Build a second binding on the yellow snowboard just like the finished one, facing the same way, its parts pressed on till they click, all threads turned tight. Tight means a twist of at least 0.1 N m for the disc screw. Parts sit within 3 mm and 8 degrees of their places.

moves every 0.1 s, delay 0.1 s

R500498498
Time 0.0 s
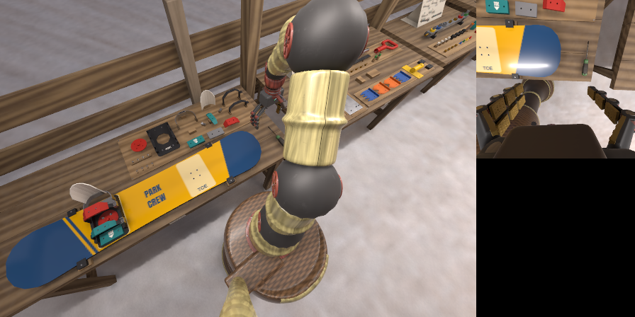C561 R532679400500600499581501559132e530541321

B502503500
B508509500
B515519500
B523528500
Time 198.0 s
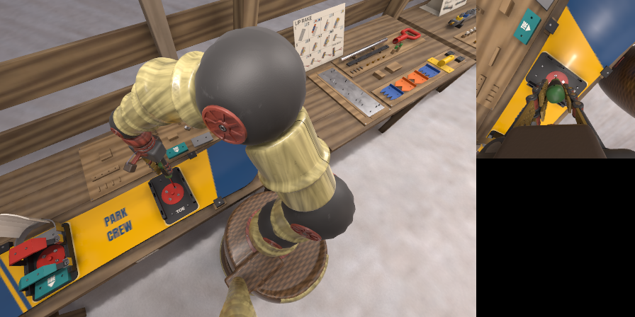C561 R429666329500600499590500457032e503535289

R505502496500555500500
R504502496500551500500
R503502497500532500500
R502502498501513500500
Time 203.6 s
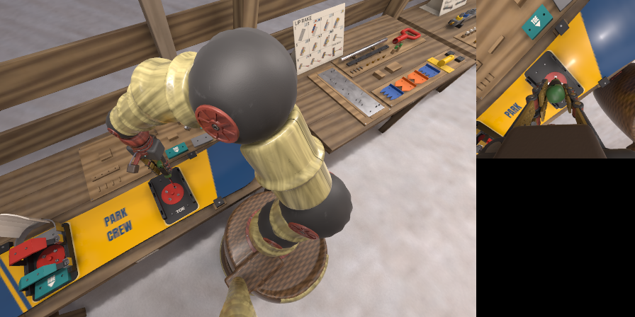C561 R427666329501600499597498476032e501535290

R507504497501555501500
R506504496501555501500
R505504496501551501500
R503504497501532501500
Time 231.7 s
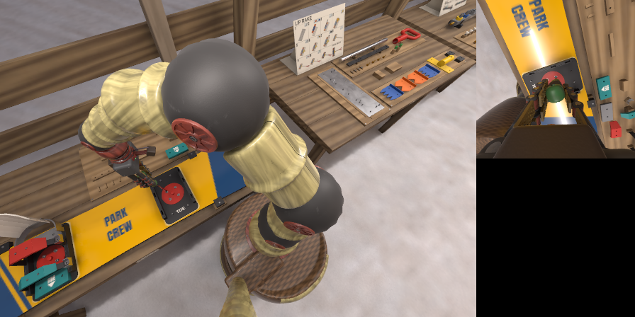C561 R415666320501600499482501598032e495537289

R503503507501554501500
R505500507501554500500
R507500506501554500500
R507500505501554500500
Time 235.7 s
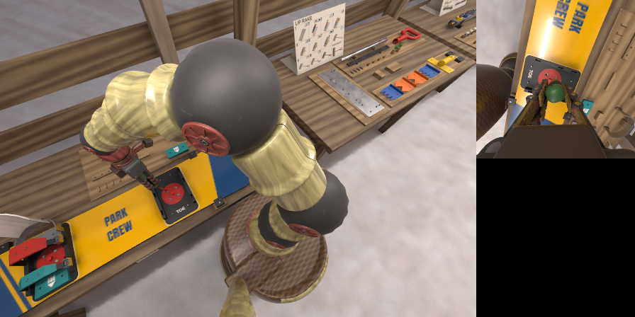C561 R417665317500600500416500554032e498536287

R509498499500447500500
R509498500500447500500
R509499501500450500500
R506502501500469500500
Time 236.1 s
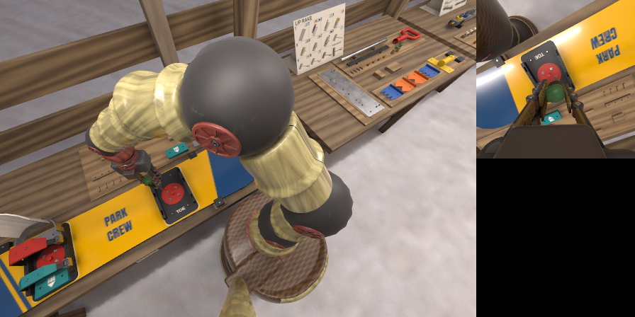C561 R420665316500600500403500478032e500535286

R502505500500493500500
R498504499500520500500
R495504498500542500500
R494504499500552500500
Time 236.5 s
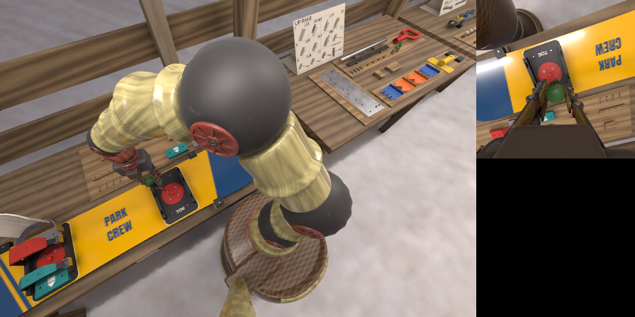C561 R420666317500600500404500472032e499535287

R494504501500554501500
R495504503500554501500
R495504504500554501500
R496503505500555501500
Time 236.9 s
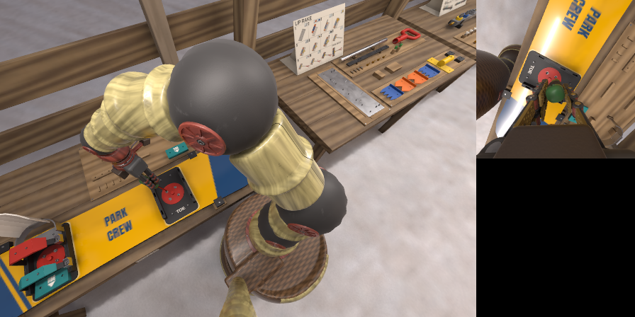C561 R416666317502600500417501556032e496536287

R497503506501555502500
R499503507501554502500
R500502508501554501500
R502502508501555501500
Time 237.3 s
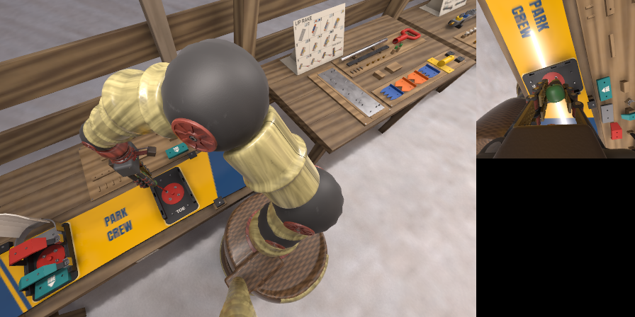C561 R415666320501600499482501598032e495537289

R503502508501555500500
R505502507501554500500
R506502507501554500500
R508502506501554501500
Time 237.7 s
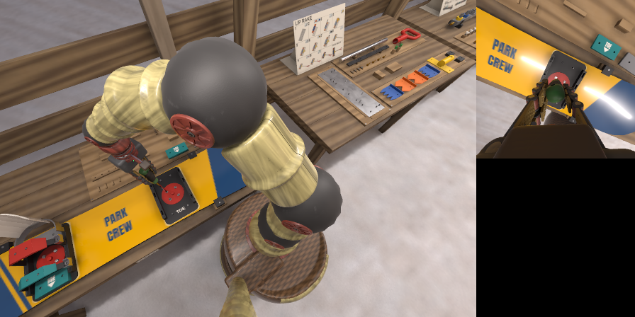C561 R415666323501600499558501582032e494537290

R509502504501555500500
R509502503501555500500
R509502501501554500500
R509502500501554500500
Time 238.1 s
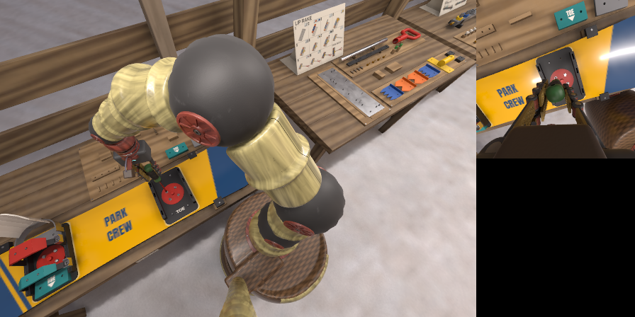C561 R418666325500600499599500516032e496537290

R509502498500555501500
R509502497500555501500
R508502495500555501500
R506502494500555501500
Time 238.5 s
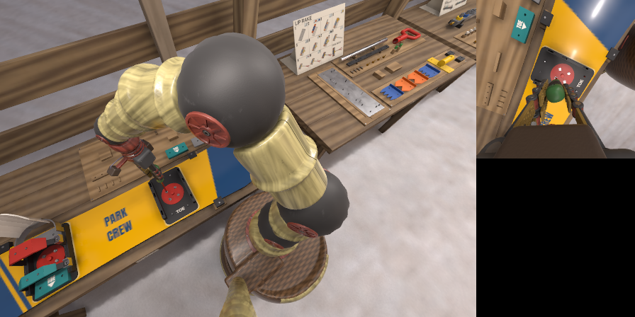C561 R421666324500600499580499440032e498536289

R505502494500551501500
R503502496500532501500
R502502498500512501500
R501502500501503501500
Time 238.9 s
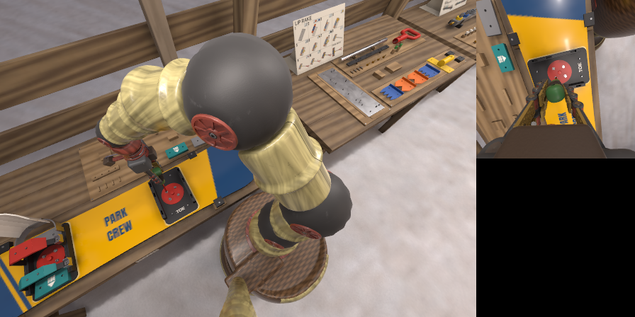C561 R423666322501600499535499406032e499535288

hold
R501502500
hold
R501498500
R501495500501497501500
R500494503501479501500
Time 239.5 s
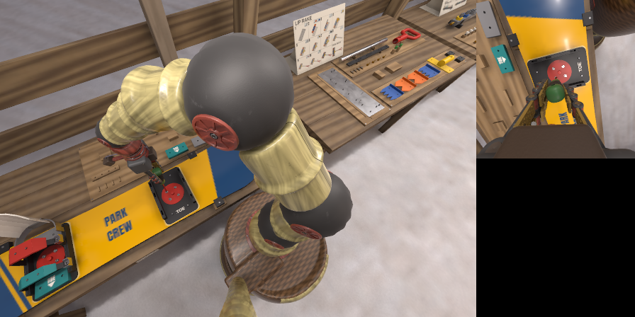C561 R423666322501600500535499406032e500535288

R499495505500459501500
R497497506500449500500
R495498505500447500500
R494499503500446500500
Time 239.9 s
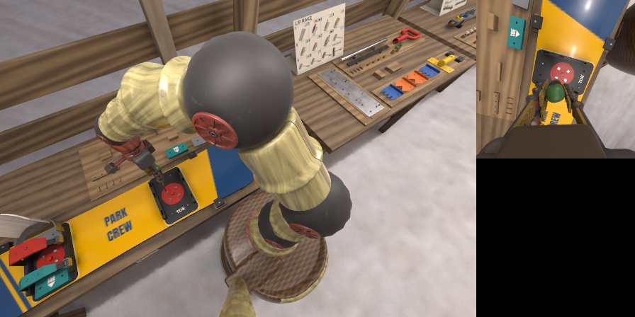C561 R421665324500600500582500442032e500535288

R494498502501446500500
R493498500501447500500
R493498498500447500500
R494498497500447500500
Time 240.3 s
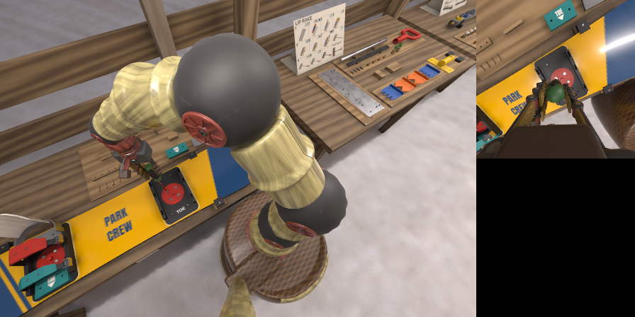C561 R418665325500600500598500518032e498536289

R495498496500447500500
R496498495500447500500
R497498493500447500500
R498498492500447500500
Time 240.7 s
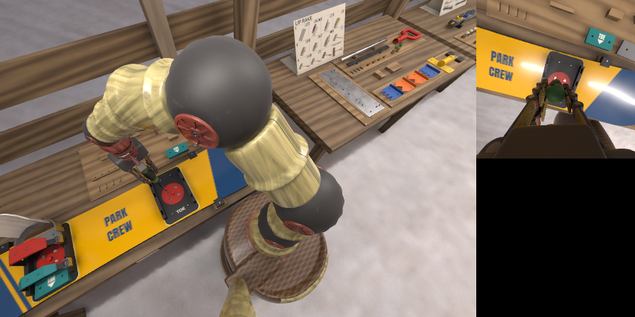C561 R415665323500600500556500583032e496537289

R499498492500446500500
R501498492500446500500
R503498492500447500500
R505498492500447500500
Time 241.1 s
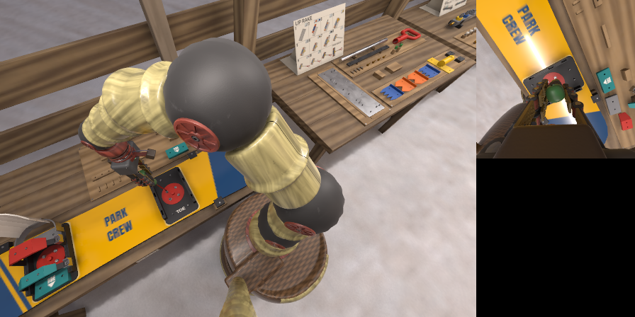C561 R415665320501600500479500598032e496536288

R506498493500447500500
R507499494500447500500
R508499495500447500500
R509498496500447500500
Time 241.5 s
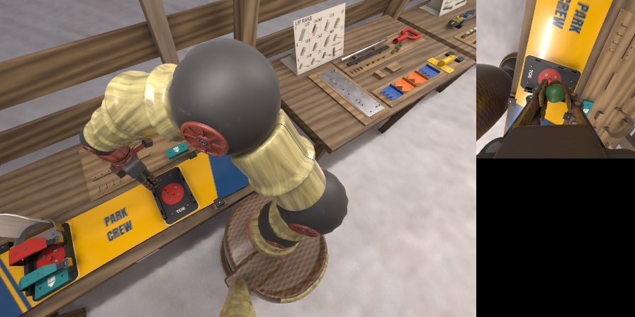C561 R416665317501600500421500562032e497536287

R509497498500446500500
R509498500500446500500
R509499501500451500500
R506502501500469500500
